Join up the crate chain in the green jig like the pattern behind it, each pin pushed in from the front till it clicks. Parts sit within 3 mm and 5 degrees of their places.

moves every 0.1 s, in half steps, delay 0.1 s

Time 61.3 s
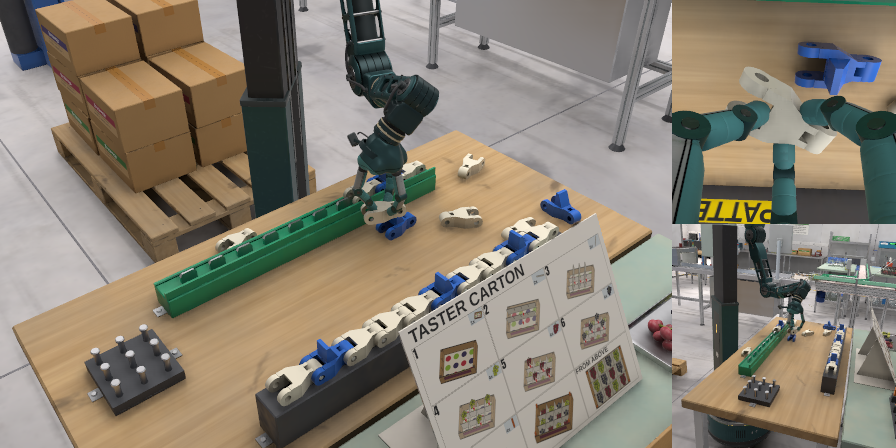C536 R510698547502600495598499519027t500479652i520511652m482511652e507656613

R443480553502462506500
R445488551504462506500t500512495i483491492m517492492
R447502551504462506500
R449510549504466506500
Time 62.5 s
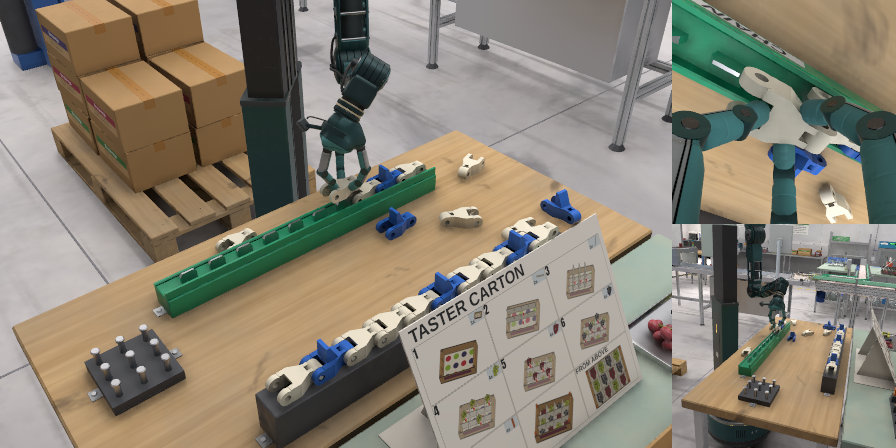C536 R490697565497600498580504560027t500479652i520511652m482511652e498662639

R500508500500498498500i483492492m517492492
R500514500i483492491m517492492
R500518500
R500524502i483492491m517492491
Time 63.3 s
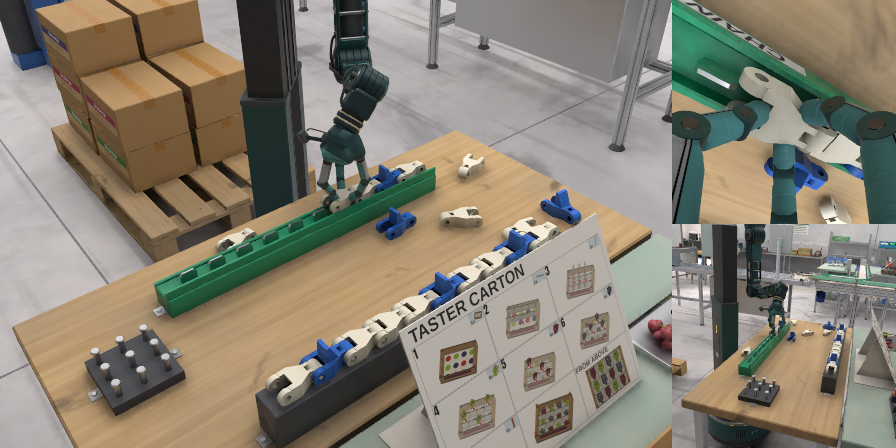C536 R490705566498600498579503561027t500479652i520511652m482511652e497662641

R500510500i483492492m517492492
Ri483492492m517492492
Ri483492492m517492492
Ri483492492m517492492
Ri483492492m517492492
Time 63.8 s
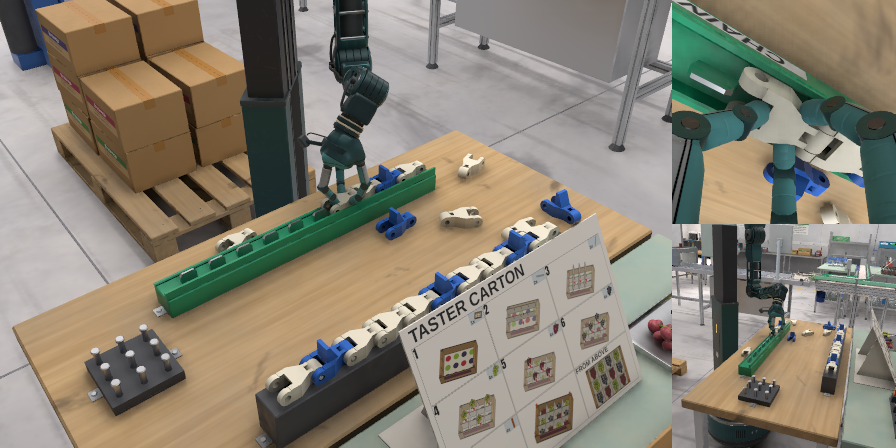C536 R490706566498600498579503561027t500479652i520511652m481511652e497662642

Rt500509496i487494494m513494494
Rt500503499i495498498m505498498
Rt500499500i501500500m499500500
Rt500499500m499501500
Rt500498500i501501500m498501500
Rt500498500i502501500m498501500
Rt500494500i505503500m494503500
Rt500493500i508504500m491505500
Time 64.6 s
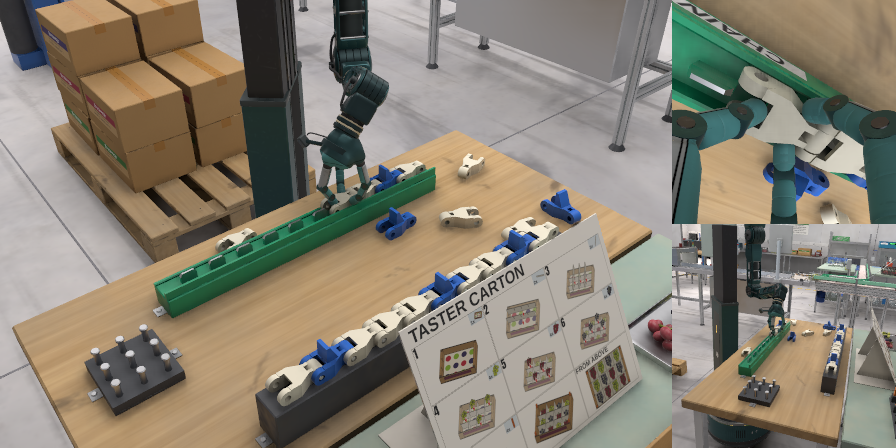C536 R490706566498600498579503561032t500476653i522513652m480512652e497662642

Ri509505500m490506501
Ri508505500m490506501
Ri503502500m490506502
R502494498i498499500
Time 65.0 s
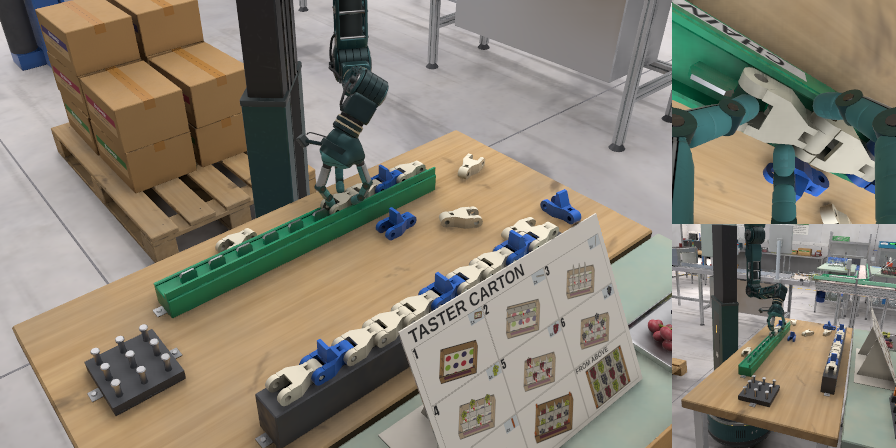C536 R490706566498600498579503561047t500469653i530518652m475514651e497662642

R502484498m492504503
R508468498m497502502
R516454496m503498500
R536460491m506497499
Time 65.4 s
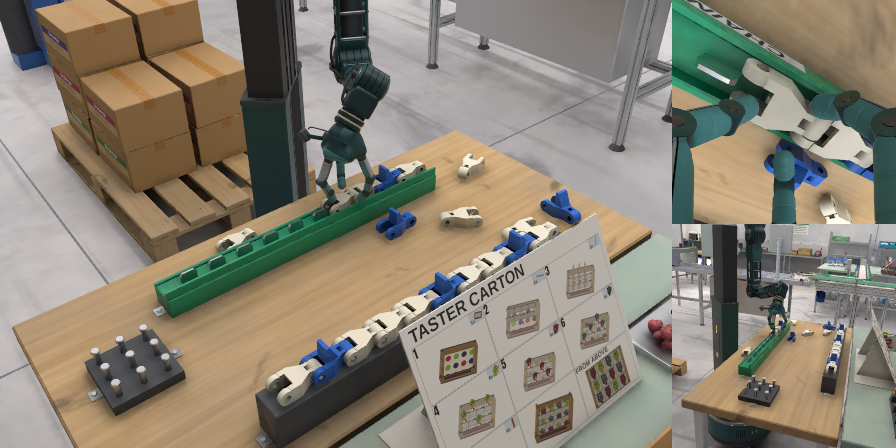C536 R491702566498600498579503561051t500469653i528516652m467519654e497662641

R560478483500500498500
R583498478
R593510476500502498500
R591522478500504500500
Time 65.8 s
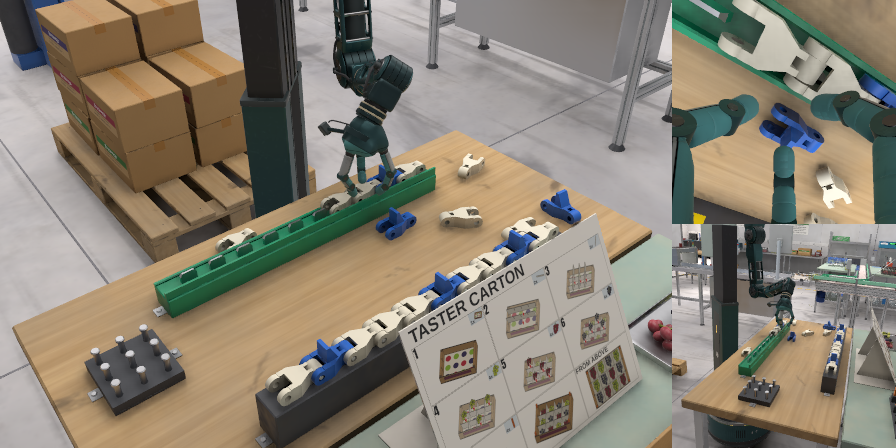C536 R504698562498600498579503561047t500469653i528516652m472516653e500662635

R580530482
R556530489500502500500
R532524495500502500500
R512514498
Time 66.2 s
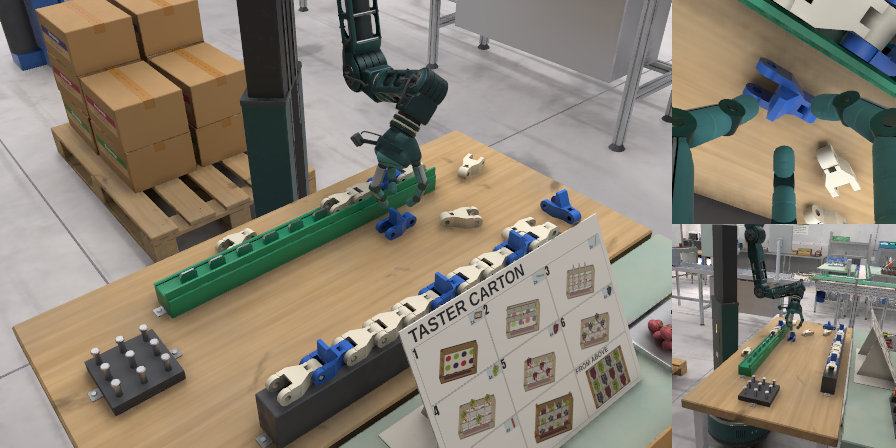C536 R519704559497600498581504559047t500469653i528516652m472516653e505660628

R502504500
hold
hold
R500510500
R500522500
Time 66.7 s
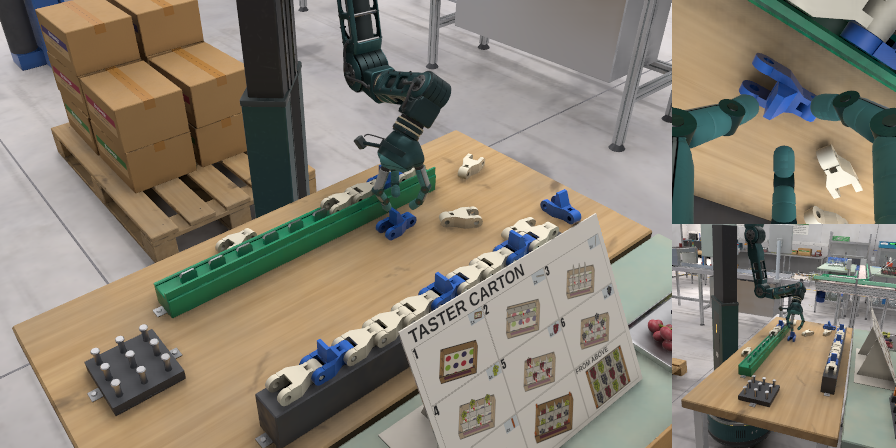C536 R520705559497600498581503559047t500469653i528516652m472516653e505660628

R500538500
R500548500500502502500
R500546500
R500536500
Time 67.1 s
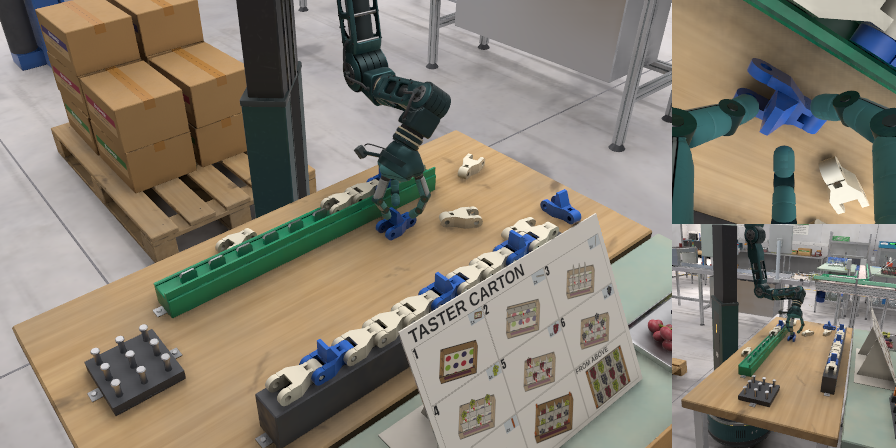C536 R520712559497600498581504558047t500469653i528516652m472516653e505660628

R500522500
R500510500
hold
R500500500
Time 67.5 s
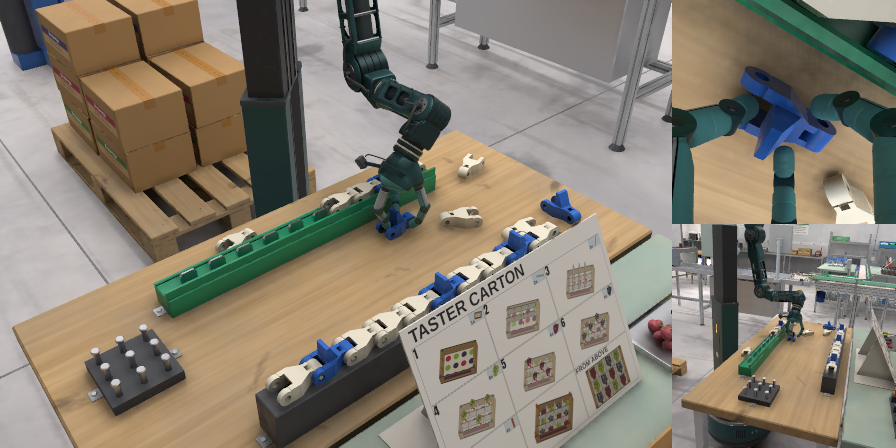C536 R520717558496600498581504558047t500469653i528516652m472516653e505660628

Rt500503500i499499501m503498500
Rt500505500i497498501m505497500
Rt500505500i496498500
Rt500505500i495497500m505497500
Rt500505500i495497500m505497500
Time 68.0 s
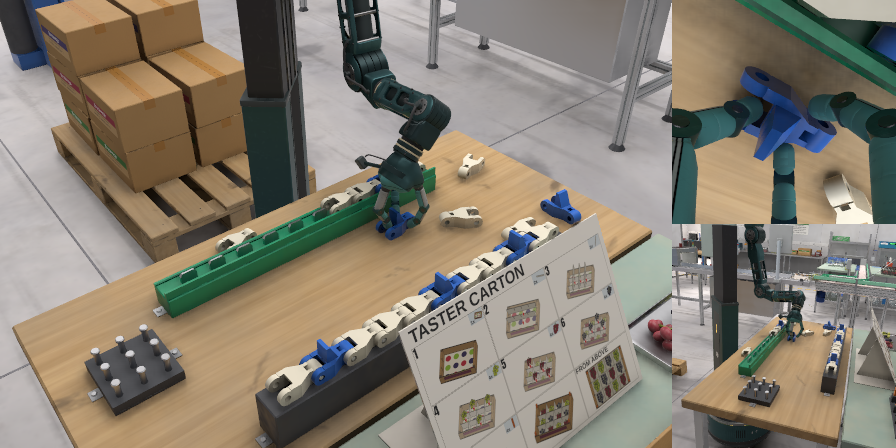C536 R520717558496600498581504558039t500473653i526515653m476514653e505660628

Rt500505500i495497500
Rt500505500i495497500m505497500
Rt500501500i498499500m501500500
Rt500505498i493496497m507496497
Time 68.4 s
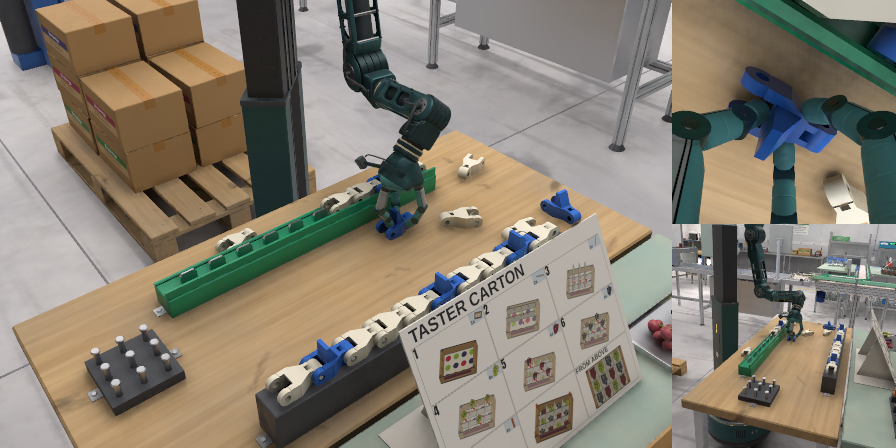C536 R520717558496600498581504558030t500478653i521512653m480512653e505660628

Rt500510495i487493493m513493493
Rt500514493i483490490m517490490
Rt500513494i483490491m517490491
Ri484491492
Rm516491492
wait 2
R500494500
R498484500
R494462500
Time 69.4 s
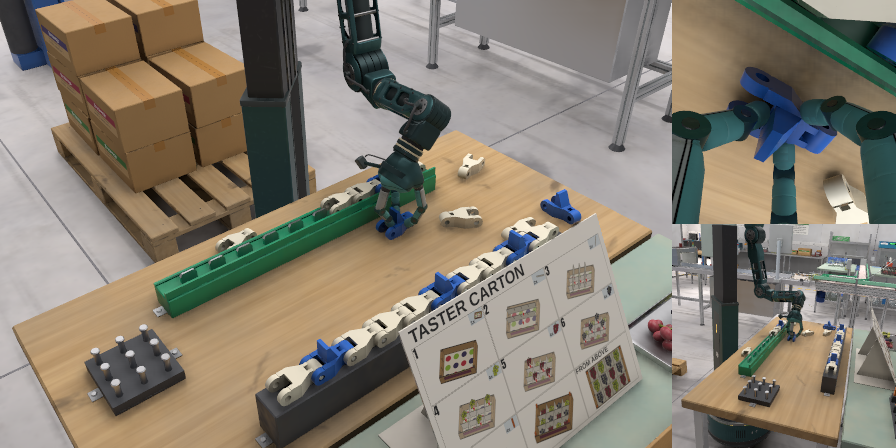C536 R520717558496600498581504558027t500479652i520511652m481511652e505660628

R488444498
R468434495500498500500
R444434491
R422440488498496502500
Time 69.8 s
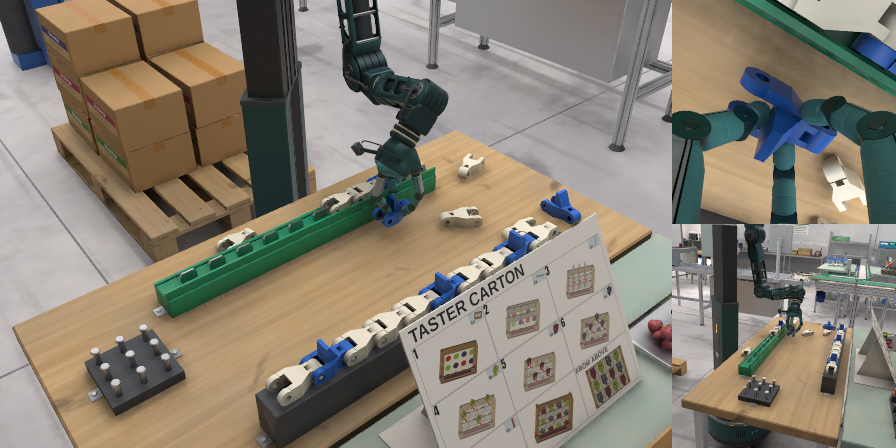C536 R517707558497600498581504558027t500479652i520511652m481511652e504660628

R408446488
R402458492500498500500
R400470496
R400490500
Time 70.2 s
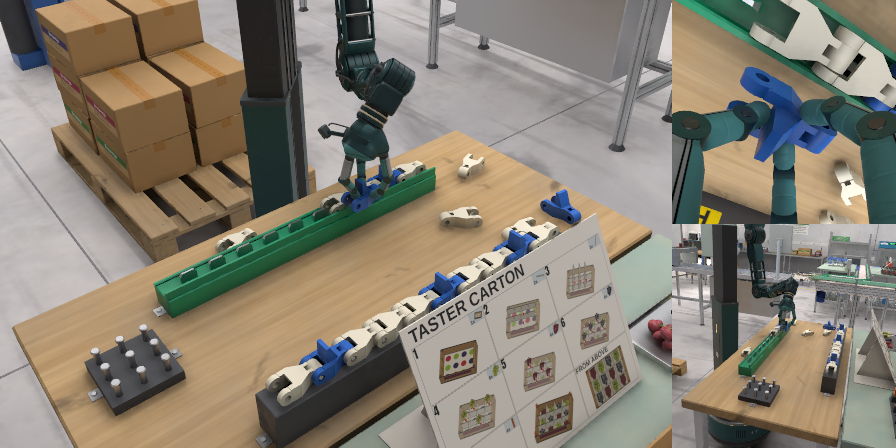C536 R499695556497600497580504560027t500479652i520511652m481511652e501661629

R406506502
R428514504
R454514503
R480508502
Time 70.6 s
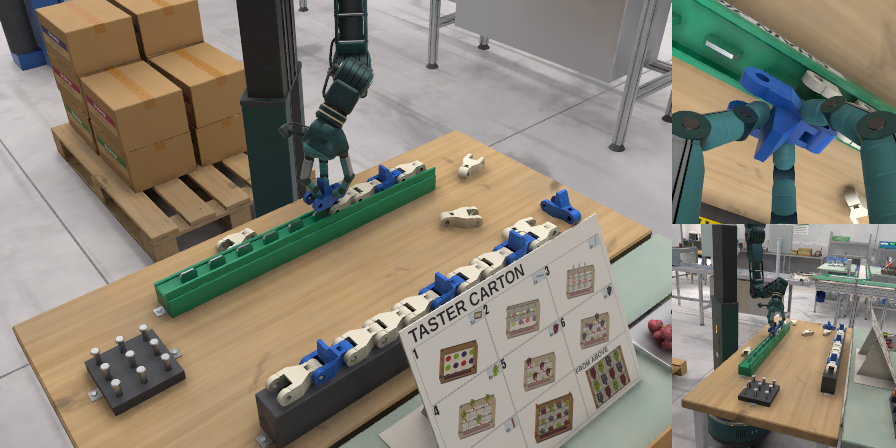C536 R480695556497600497580504560027t500479652i520511652m481511652e497661630

hold
R500500500
hold
R500500500502500500500
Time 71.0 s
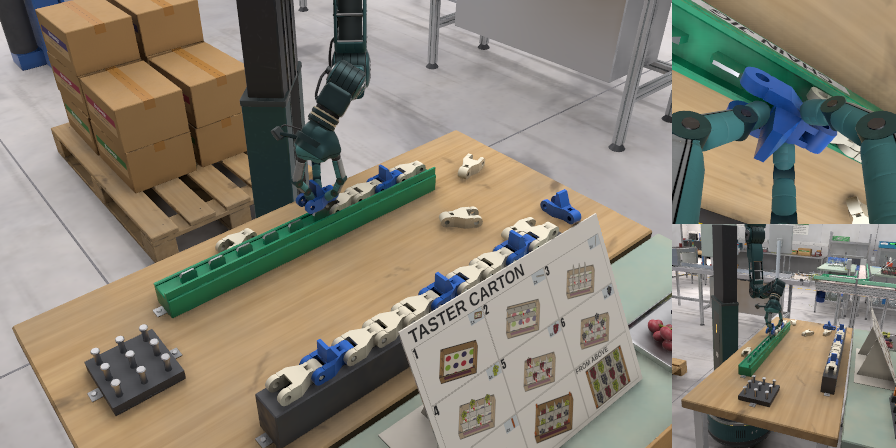C536 R477696556497600497580504560027t500479652i520511652m481511652e497661631

R500502500
R500506498
R500512500500498500500
R500518500
